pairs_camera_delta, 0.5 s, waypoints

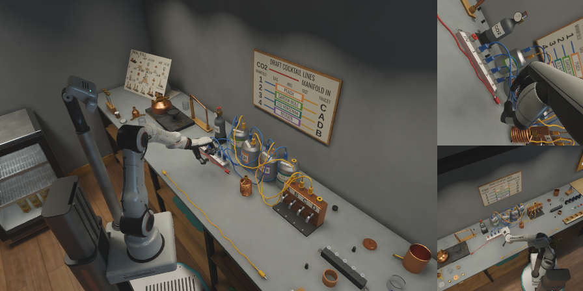R -42 77 1722, 51 75 42, 58 -66 48, 18, tips 24 39 154, 24 94 157, 9 62 105, -14 57 94, -30 56 84. Base. Camera 2029, -6 -79 -61

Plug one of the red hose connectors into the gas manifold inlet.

position x=+8 y=+74 z=+8 rotation rx=+6.4 ry=+0.1 rz=+18.4 grip=+1 thumb thumb_x=+0 thumb_y=+0 thumb_z=+0 index index_x=+0 index_y=+0 index_z=+0 middle middle_x=+0 middle_y=+0 middle_z=+0 ring ring_x=+0 ring_y=+0 ring_z=+0 little little_x=+0 little_y=+0 little_z=+0 | base forward=+0 left=+0 turn_left=+0.0
